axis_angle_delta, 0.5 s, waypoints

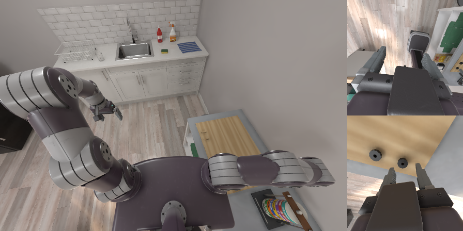R 49 -378 71, -1 0 -100, -79 -61 1, 52. L 389 329 432, 0 0 -100, 0 -100 0, 94. Base. Camera 12 -5 995, 55 -3 -83, -6 -100 0

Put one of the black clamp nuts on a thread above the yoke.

right position: 0.6 0.5 -4.7; rotation: -0.15 -0.89 -0.44 0.5
left position: 0.0 0.0 0.0
base: 0.0 0.0 0.0
